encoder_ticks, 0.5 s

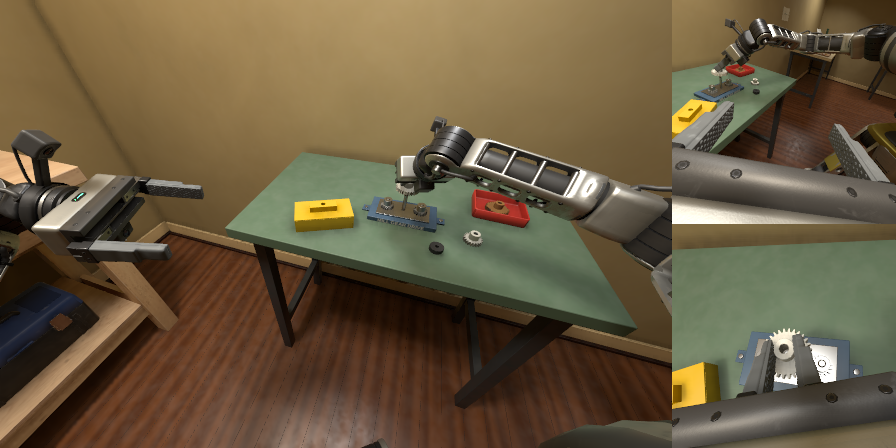R joints 63 60 -62 102 -140 70 59, 581 -352 111, 69 -20 -70, -28 -96 0, 21. L joints 41 36 -22 92 -54 86 -63, 429 110 215, -21 -97 -15, -97 22 -5, 110. Torso joints 341. Camera 121 -24 423, 73 -21 -65, -28 -96 0
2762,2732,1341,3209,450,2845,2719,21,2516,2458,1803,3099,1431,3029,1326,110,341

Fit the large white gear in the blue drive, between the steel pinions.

2746,2730,1336,3204,435,2829,2730,0,2516,2458,1803,3099,1431,3029,1326,110,341
